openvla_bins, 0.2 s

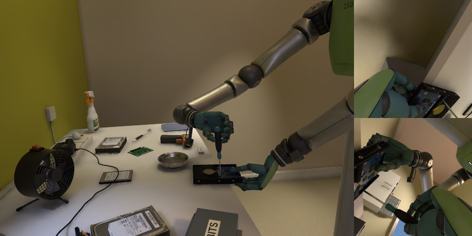R 123 61 717, -2 33 -94, 100 -6 -4, 13, tips 14 30 126, 21 58 124, 4 58 123, -12 66 122, -27 70 109. L 182 184 770, -95 3 30, -5 -100 -6, 10, tips 16 -30 126, 22 -56 124, 5 -54 121, -12 -53 120, -28 -62 109. Camera 373, -4 -97 -24

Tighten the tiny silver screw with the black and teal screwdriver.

129 129 128 129 144 132 0 128 128 128 128 128 128 128 128 128 128 128 128 128 128 128 128 128 128 128 128 128 0 128 128 128 128 128 128 128 128 128 128 128 128 128 128 128
